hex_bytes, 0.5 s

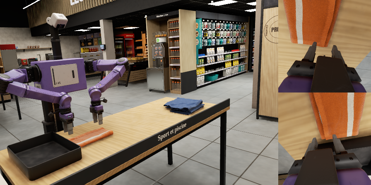R -482 488 1291, 0 100 0, 69 0 -72, 53. L -321 488 1442, 0 100 0, -69 0 73, 53. Base. Camera 1361, -1 20 98, 100 7 0

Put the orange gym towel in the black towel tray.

80481692B8007EF8216778097DF92C8137FB8226E8800800800
